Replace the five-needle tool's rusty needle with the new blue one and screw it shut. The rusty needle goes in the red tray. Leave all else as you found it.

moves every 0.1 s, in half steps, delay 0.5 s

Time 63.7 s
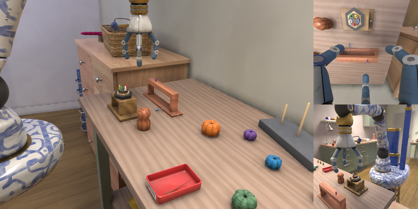C526 R488552453503600502502498600098t500439647i549528647m453527647e420483405

R512510476506536498500t500512491i490494492m509495495
R512512476505536496500t500512488i491495496m508495498
R513510478507536495500t500512490i491495499m510494500
R513512478507536497500t500510494i490494500m504498500
R511512479507534497500t500507497i495497500m504498500
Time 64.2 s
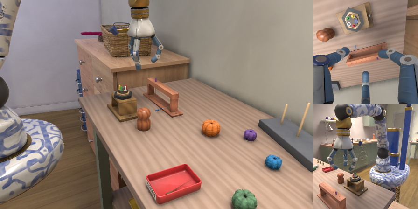C526 R491554448508600504532493594065t500452647i533519641m470517637e418482402

R509512479506532498500t500506499i495497500m503498500
R510512481506530498500t500505500
R511512483506528498500t500504500
R509512484506526498500t500506500
R508512486506522498500t500505500
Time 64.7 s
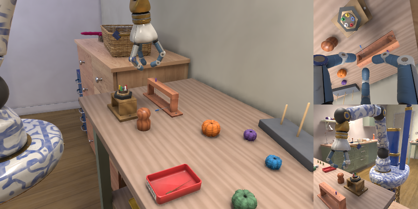C526 R494557442513599507561487578032t500470634i519511633m483510633e416481400

R506512487504518500500t500505500
R505512490504516499500t500501499i498499498m503499498
R504512494504510499500t500501498i496498497m504498497
R501512497502506499500t500502500i500501500m500501500
R501512497t500502501i501501501m499501501
